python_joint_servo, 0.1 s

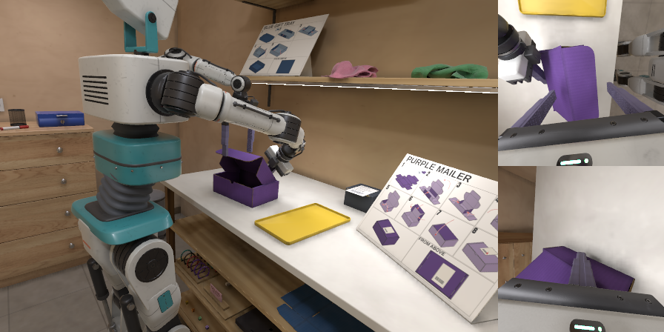R joints 72 22 -92 51 123 -58 13, 586 -41 53, 0 64 -76, 1 -76 -64, 0. L joints 112 3 -113 83 117 -73 -18, 445 -31 202, -2 0 -100, -100 -1 2, 128. Torso joints 405. Base. Camera -373 -859 459, 71 66 -26, 69 -72 5
right.servo_j([1.263, 0.381, -1.603, 0.896, 2.150, -1.007, 0.220])
right.gripper.move(0.000)
left.servo_j([1.961, 0.046, -1.974, 1.441, 2.044, -1.278, -0.320])
left.gripper.move(0.128)
torso.move(0.405)
base.move(0.000, 0.000, 0.000)

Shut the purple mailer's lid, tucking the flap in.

right.servo_j([1.264, 0.381, -1.602, 0.895, 2.151, -1.009, 0.219])
left.servo_j([1.897, 0.004, -1.938, 1.205, 2.160, -1.441, -0.490])
